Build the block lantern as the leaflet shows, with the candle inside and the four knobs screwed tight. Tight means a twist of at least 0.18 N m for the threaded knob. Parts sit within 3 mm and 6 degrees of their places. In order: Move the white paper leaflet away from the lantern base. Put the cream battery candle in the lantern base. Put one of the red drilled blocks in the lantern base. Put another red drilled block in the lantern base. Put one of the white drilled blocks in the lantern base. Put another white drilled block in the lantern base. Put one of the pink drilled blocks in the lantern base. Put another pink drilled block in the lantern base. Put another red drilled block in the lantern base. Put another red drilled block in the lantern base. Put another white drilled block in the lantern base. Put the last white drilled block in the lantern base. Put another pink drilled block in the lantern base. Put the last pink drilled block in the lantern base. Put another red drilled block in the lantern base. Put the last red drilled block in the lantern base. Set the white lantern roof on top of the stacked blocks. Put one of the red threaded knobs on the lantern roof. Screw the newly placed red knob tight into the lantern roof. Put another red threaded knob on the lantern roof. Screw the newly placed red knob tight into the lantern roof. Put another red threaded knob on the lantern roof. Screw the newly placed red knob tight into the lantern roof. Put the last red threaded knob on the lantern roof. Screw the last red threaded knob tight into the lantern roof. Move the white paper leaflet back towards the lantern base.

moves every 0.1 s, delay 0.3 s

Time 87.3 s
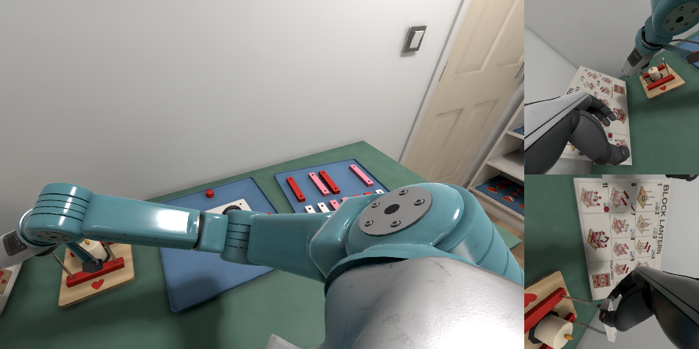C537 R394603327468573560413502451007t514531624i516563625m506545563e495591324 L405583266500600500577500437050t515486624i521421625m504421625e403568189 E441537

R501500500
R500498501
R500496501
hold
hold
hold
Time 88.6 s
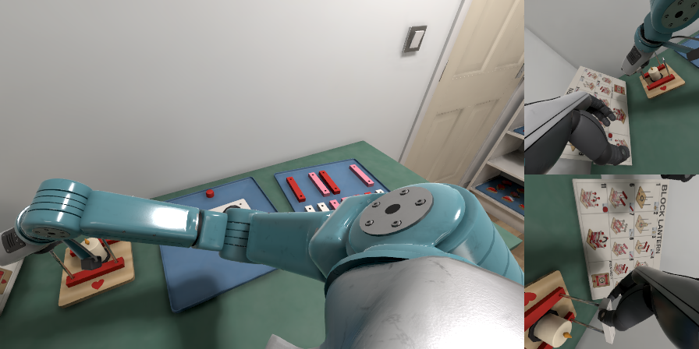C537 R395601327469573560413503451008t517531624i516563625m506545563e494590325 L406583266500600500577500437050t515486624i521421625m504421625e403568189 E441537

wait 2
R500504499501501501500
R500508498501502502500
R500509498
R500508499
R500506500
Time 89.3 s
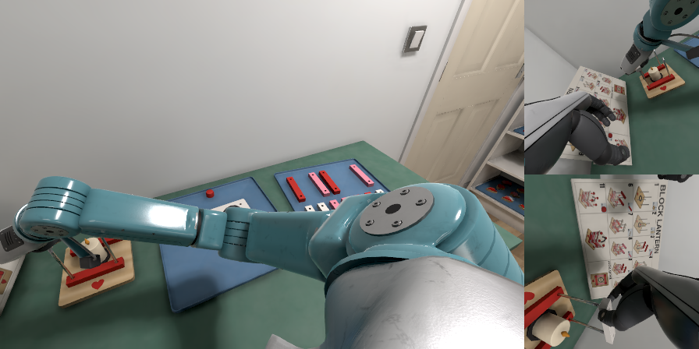C537 R395601327468573561413503452008t517531624i516563625m506545563e494590325 L406583266500600500577500437050t515486624i521421625m504421625e403568189 E441537

hold
hold
hold
hold
R501496501499500500500
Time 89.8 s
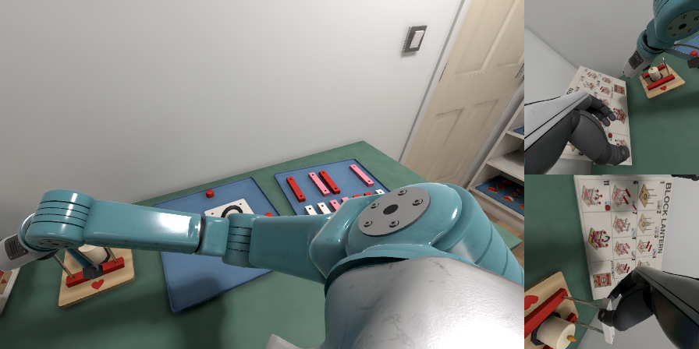C537 R395604326468572561412502453008t517531624i516563625m506545563e496592324 L406583266500600500577500437050t515486624i521421625m504421625e403568189 E441537

R501494502498499499500
R500498501
R500503500499500500500
R500504500
hold
hold
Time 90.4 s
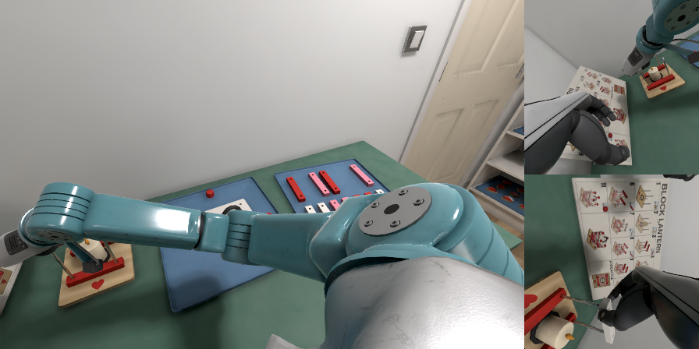C537 R395603327468574560412502452008t517531624i516563625m506545563e495591324 L406583266500600500577500437050t515486624i521421625m504421625e403568189 E441537

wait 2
R501504500t501512497i501489497
R501510500t500510497i500491497
R501514500t500509498i500492498
R500516501t500507498
R500517501i501493498
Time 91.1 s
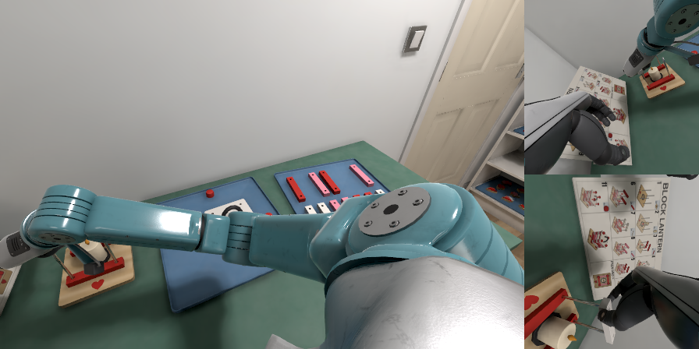C537 R395604327468574560412501452008t517531624i516563625m506545563e496592324 L406583266500600500577500437050t515486624i521421625m504421625e403568189 E441537

R500517501t501506498
R500517501
R500517501i501494499
R500517501t500505499m500500501
R500517501
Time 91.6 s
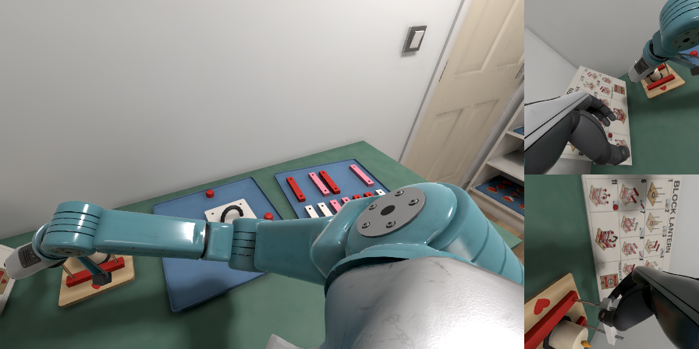C537 R395612327468574560412501452008t516531624i515564625m507545563e498594323 L406583266500600500577500437050t515486624i521421625m504421625e403568189 E441537

R500517500
R500517501
R500516501
R500515501
R500513501
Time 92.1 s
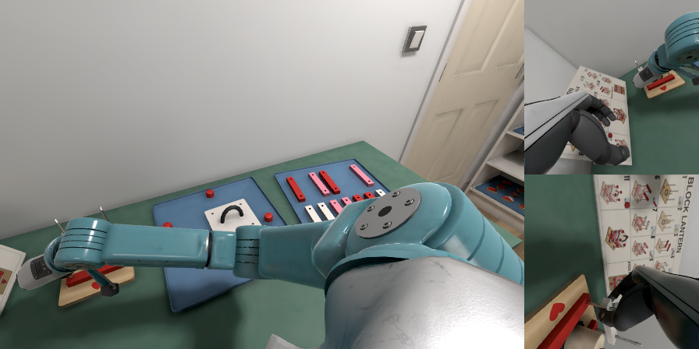C537 R395621327468574560412501452008t516531624i515564625m507545563e500597321 L406583266500600500577500437050t515486624i521421625m504421625e403568189 E441537

R500510501t500504499i501495499
Rt500501500i500498500
Rt500499500i500501500
Rt500498500i500501500
Rt500498500i500502500
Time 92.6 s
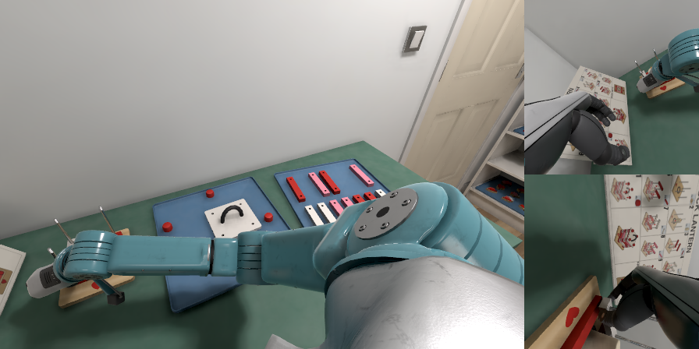C537 R395628327468574560412501452008t516531624i515564625m507545563e501599320 L406583266500600500577500437050t515486624i521421625m504421625e403568189 E441537

Rt500497500i500502500
Rt500497500i500502500
hold
Rt500498500m500499504
Rm500499507
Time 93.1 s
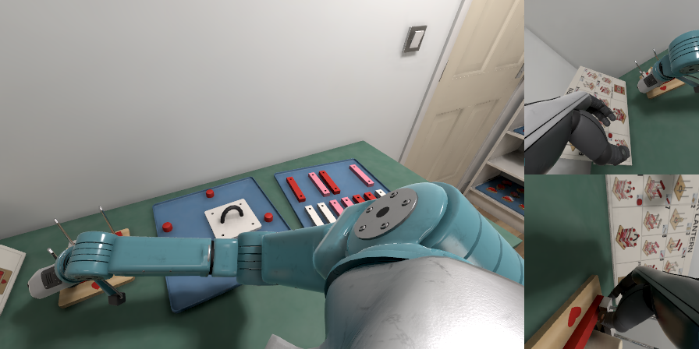C537 R395629327468574560412501452012t516529624i515567626m507545563e501599319 L406583266500600500577500437050t515486624i521421625m504421625e403568189 E441537

Rm500498507
Rt500499500m500500505
Rm500500504
hold
hold
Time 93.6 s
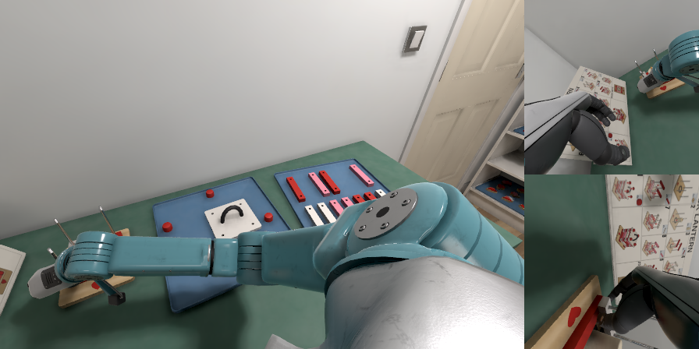C537 R395629327468574560412501452015t516526624i515568626m507543569e501599319 L406583266500600500577500437050t515486624i521421625m504421625e403568189 E441537

R505495491m500500501
R509489482
R512478477
R513469480
R522469493
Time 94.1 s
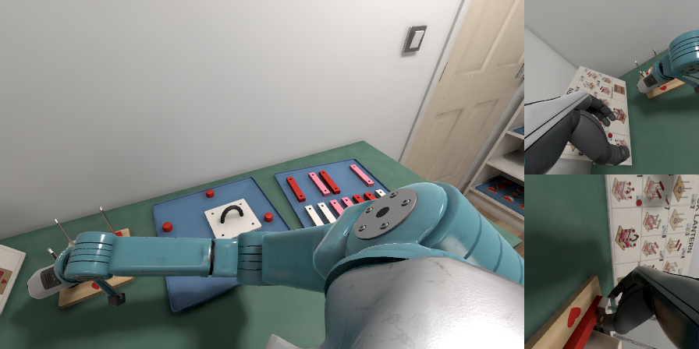C537 R396628326468574560412501452015t516525624i515568626m507543573e502599319 L406583266500600500577500437050t515486624i521421625m504421625e403568189 E441537

R532474509500501499500
R540484522
R543491529499501499500
R544495531
R545496532500502500500
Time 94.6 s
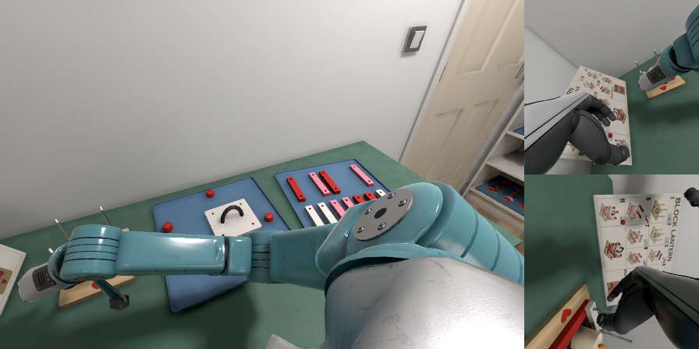C537 R405615319468574560412501452015t516525624i515568626m507543574e507600322 L406583266500600500577500437050t515486624i521421625m504421625e403568189 E441537

R545496532500502500500
R544495532
R544495532499502499500
R544496531e550475512
R544496530500502500500
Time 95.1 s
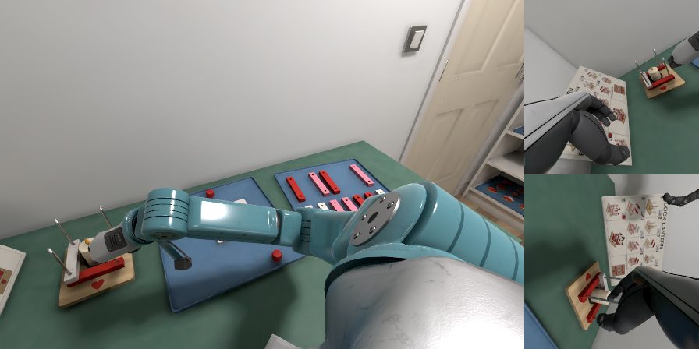C537 R430610336470574560411501454015t516525624i515568626m507543574e531596334 L406583266500600500577500437050t515486624i521421625m504421625e403568189 E441537

R544496530500502500500
R543497527
R540497524500501499500e542459502
R539498522e537480489
R541499522499501499500e535503475
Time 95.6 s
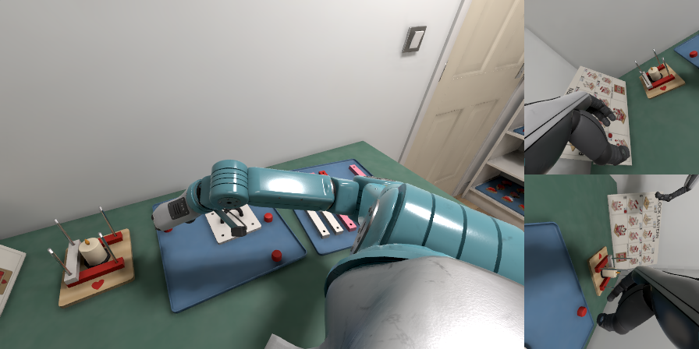C537 R453608353472575560410500457015t516525624i515568626m507543574e558581341 L405583266500600500577500437050t515486624i521421625m504421625e403568189 E441537

R545500523499502500500e534509469
R549501522500503500500e533506467
R551502522e530504467
R552502521500502499500
R552504518500502499500
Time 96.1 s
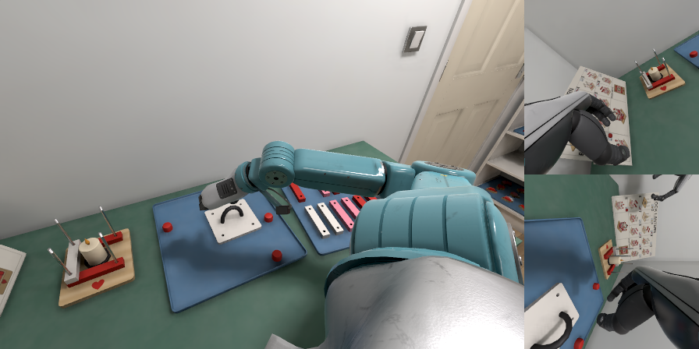C537 R475607365472576559409500458015t516525624i515568626m507543574e579572334 L405583266500600500577500437050t515486624i521421625m504421625e403568189 E441537

R553505516500502499500
R553506514500502499500
R553506513499502499500
R553507511499502499500
R553508509
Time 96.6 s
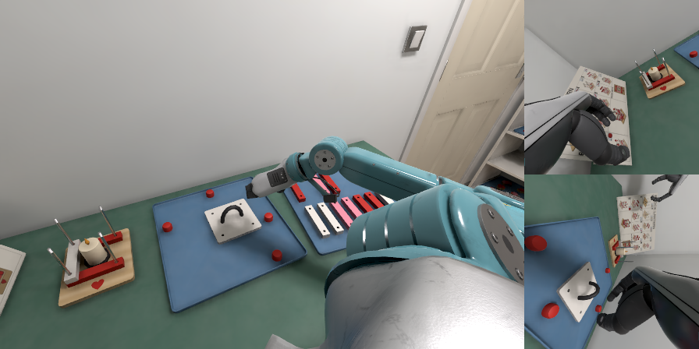C537 R502608375474576560408500460015t516525624i515568626m507543574e593573317 L406583266500600500577500437050t515486624i521421625m504421625e403568189 E441537

R553508507500502500500
R553509505
R553510503499502499500
R553510503
R552510502e503499488
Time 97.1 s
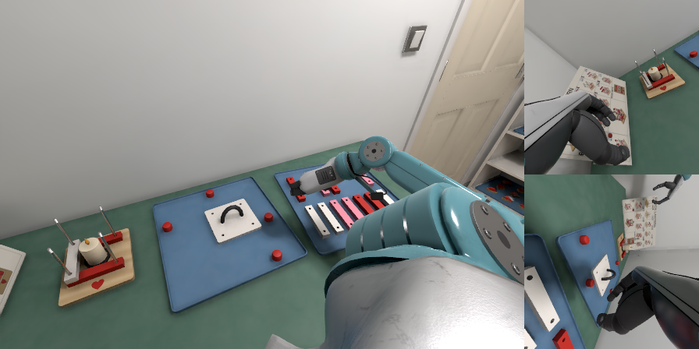C537 R530611381476576560407500463015t516525624i515568626m507543574e598576303 L406583266500600500577500437050t515486624i521421625m504421625e403568189 E441537

R552511501500502500500e503497492
R553511501
R553511501499502499500
R552511501
R552511502
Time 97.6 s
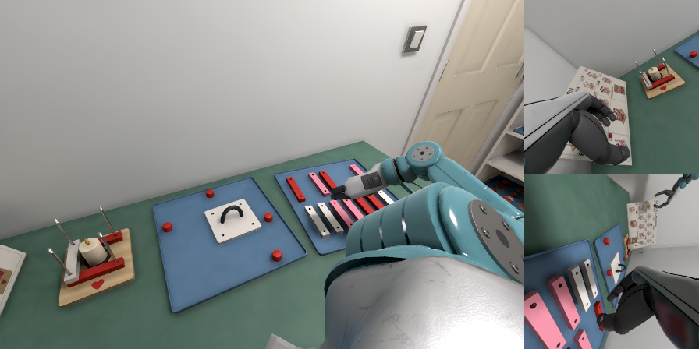C537 R558617382477577560406500465015t516525624i515568626m507543574e599577295 L405583266500600500577500437050t515486624i521421625m504421625e403568189 E441537

R552510502500502499500
R552510502
R547510501499502499500
R536508501
R524505501
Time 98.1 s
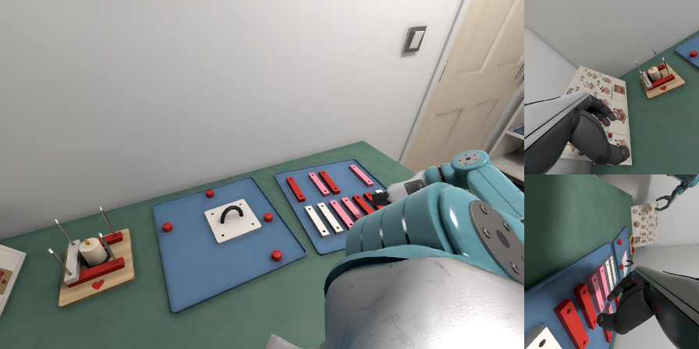C537 R586622383479577560406500467015t516525624i515568626m507543574e599576299 L405583266500600500577500437050t515486624i521421625m504421625e403568189 E441537

hold
hold
R500500501
hold
hold
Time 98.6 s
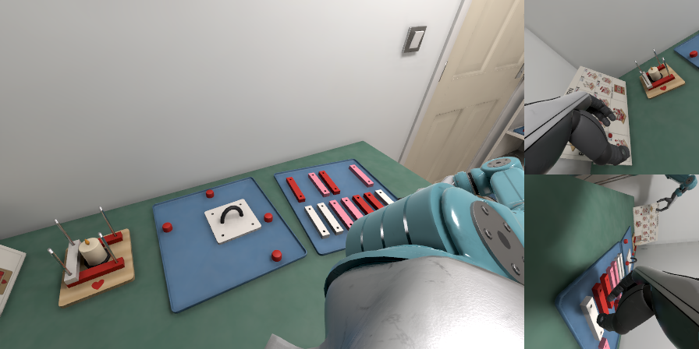C537 R603626384480577560405500468015t516525624i515568626m507543574e597572309 L405583266500600500577500437050t515486624i521421625m504421625e403568189 E441537

hold
R501508499
R503515499500501500500
R503517499
R502516499
R500514500
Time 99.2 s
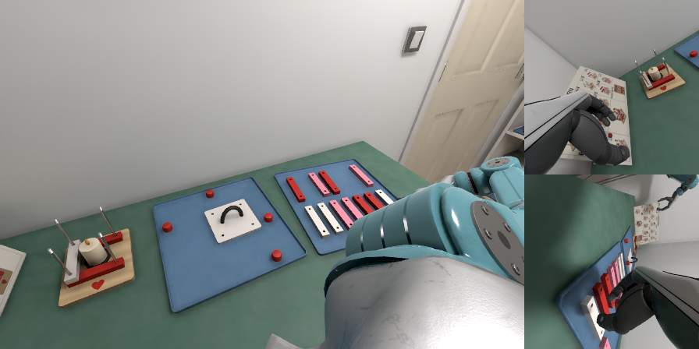C537 R603626384480578560405500469015t516525624i515568626m507543574e597572309 L405583266500600500577500437050t515486624i521421625m504421625e403568189 E441537

R500511500
hold
hold
R500502500t499500500
Rt499504500i500494499
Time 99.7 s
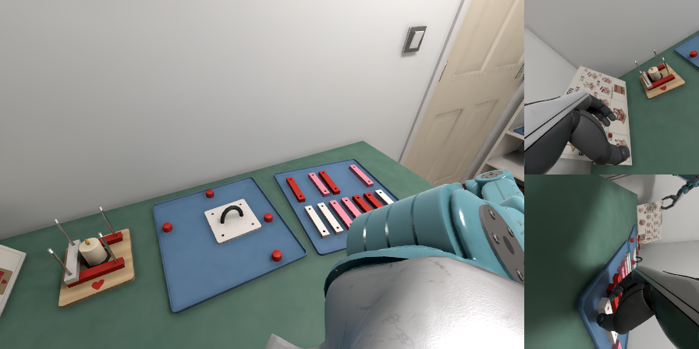C537 R604635383481577560405500469015t516525624i515568626m507543574e594574313 L405583266500600500577500437050t515486624i521421625m504421625e403568189 E441537

hold
Rt500504500i500494500
Rt500504500i500496500
Rt500502499i500498499
Rt501508498i501493497m500500498
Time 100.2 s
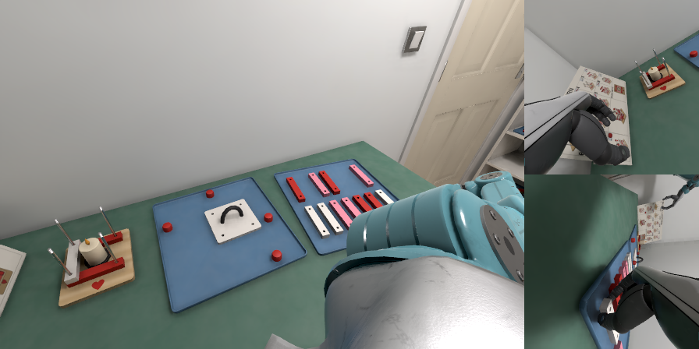C537 R604635383481577560405500469011t515528624i515564625m507543574e594575314 L405583266500600500577500437050t515486624i521421625m504421625e403568189 E441537

Rt501510497i502490497m500500497
Rt501506499i501495499
Rm500500497
Rm500500497
Rm500500497
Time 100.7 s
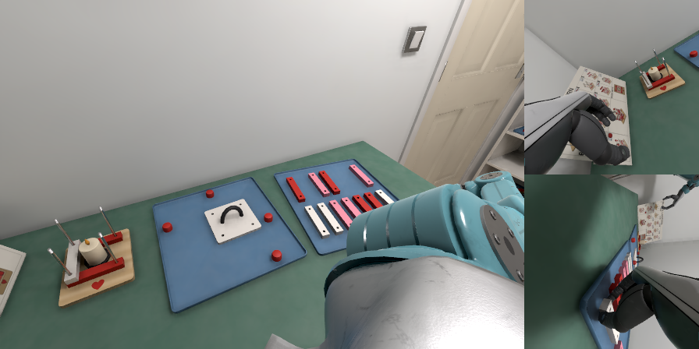C537 R604635383481578560405500469008t515530624i515562625m507543572e594575314 L405583266500600500577500437050t515486624i521421625m504421625e403568189 E441537

hold
Rm500500497
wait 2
R499488500m500501498
R496476500
R483473498e516496471
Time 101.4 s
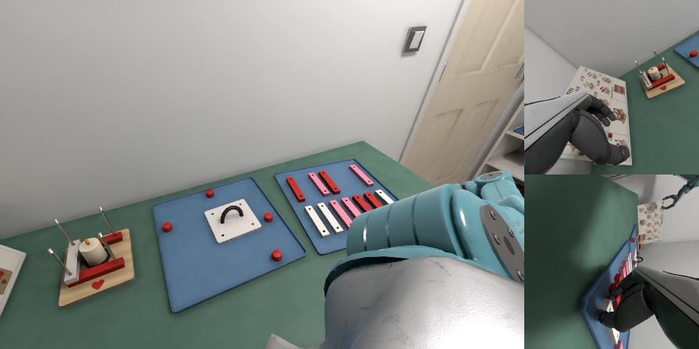C537 R604635383481578560405500469008t515529624i516562625m507543566e594575314 L405583266500600500577500437050t515486624i521421625m504421625e403568189 E441537

R468477496500499501500m500501499
R456483494500498501500t501508498i501493498
R449488494501498501500t501509498i501492498m500500499
R446491493t501511497i501490497
R446491493501498501500t501512496i502488496
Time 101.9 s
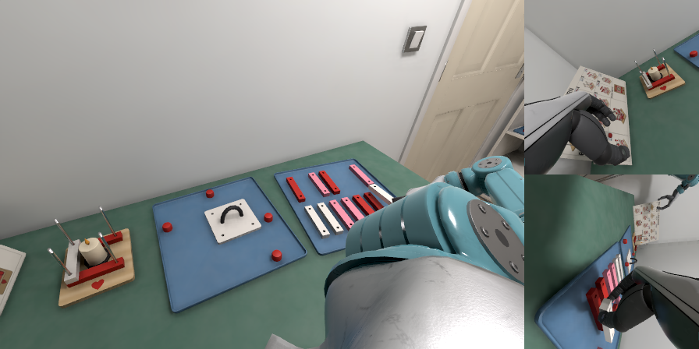C537 R594624382481578560405500469009t515530624i516563625m507545564e599573303 L405583266500600500577500437050t515486624i521421625m504421625e403568189 E441537

R446490494501498501500t501513496i502487496
R446491494501498501500t501513496i502486495e500502493
R446491494501498501500
R447491493501498501500
R446490493501498501500
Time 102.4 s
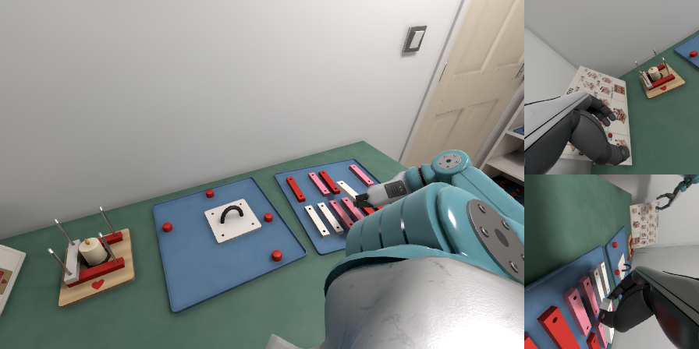C537 R566619379479577560406501466008t515531624i516562625m507545563e600577291 L405583266500600500577500437050t515486624i521421625m504421625e403568189 E441537

R446491492501498501500e495508506
R447491491501498501500t501512496i502488496m500501499e491514508
R447491490501498501500t500507498i501493498e492510512
R447491490t500505499i501495499
R447491489501498501500t500506499
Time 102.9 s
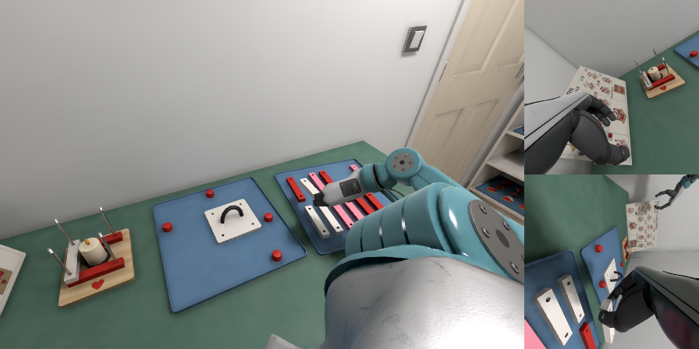C537 R538614374477576561407501464008t515530624i515562625m507545563e599579292 L406583266500600499577500437050t515486624i521421625m504421625e403568189 E441537

R447491488t500508498i501493498
R448491487501498501500t500510497i501491497
R448491486t501511497i502489496
R448491486500498501500t501512497i502488496
R448492485500498501500t501514496i502486496
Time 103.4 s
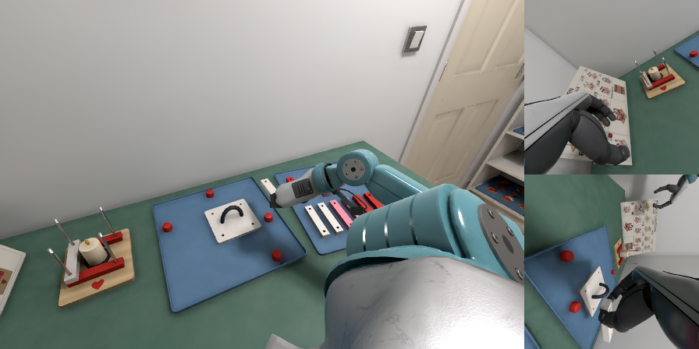C537 R509609368475575561408500461009t515530624i515563625m507546562e595582302 L406583266500600500577500437050t515486624i521421625m504421625e403568189 E441537

R448492484501498501500
R448492483t502514496e467505536
R449492482500498501500e462505536
R449492482e457505534
R449492482500498500500e452507530
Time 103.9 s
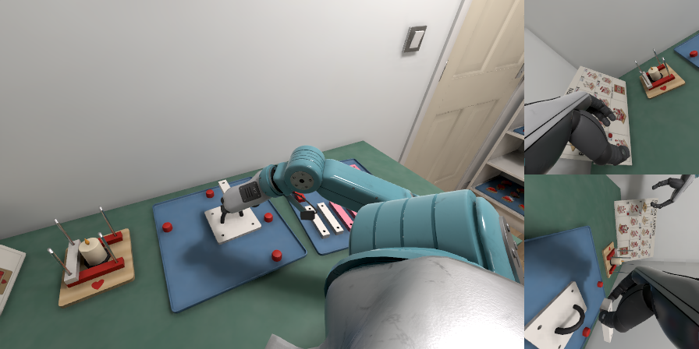C537 R481605360472574562409500459008t515530624i515562625m507546562e584583320 L406583266500600499577500437050t515486624i521421625m504421625e403568189 E441537

R449492482501498501500e446512521
R449493482e442518512
R448493482500498501500e438520504
R448492481
R451493482500498500500
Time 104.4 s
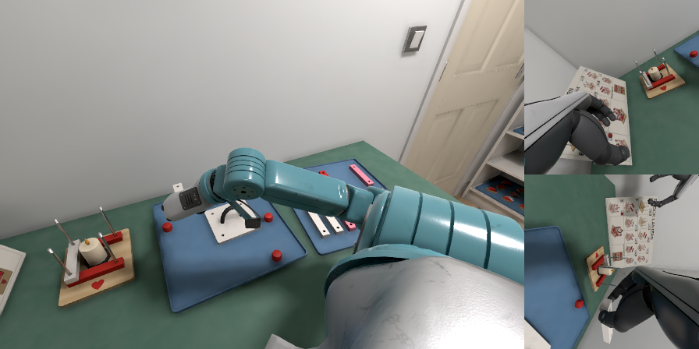C537 R455601350470572562410500457008t515530624i515562625m507546562e560587336 L406583266500600499577500437050t515486624i521421625m504421625e403568189 E441537

R453496484501498500500
R457499486
R461501488500499501500
R467503491
R474503494
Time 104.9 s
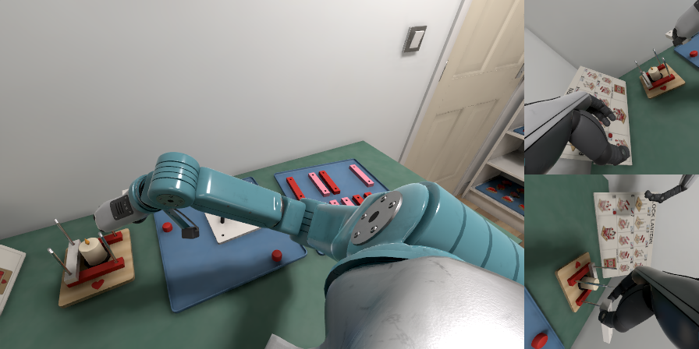C537 R428598341469572562411501454008t515530624i515562625m507546562e528594335 L406583266500600499577500437050t515486624i521421625m504421625e403568189 E441537

R485502496
Rt501512497i502488496
Rt500507499i501493498
R500500500t500505499i501494498
Rm500499501
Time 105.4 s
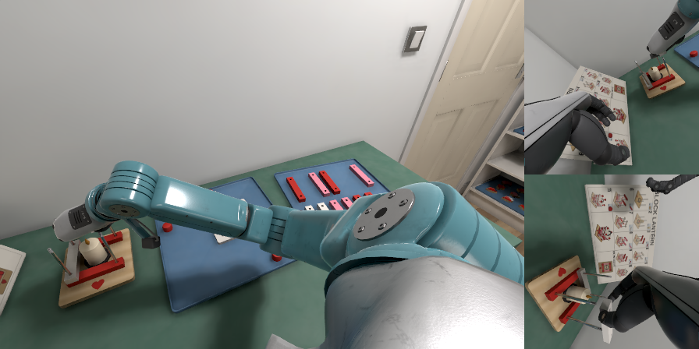C537 R415599337468572562411500454008t515530624i515562625m507546562e513595331 L406583266500600500577500437050t515486624i521421625m504421625e403568189 E441537

hold
hold
R500505499504499502500
R500510498507499503500
R500511498506500502500
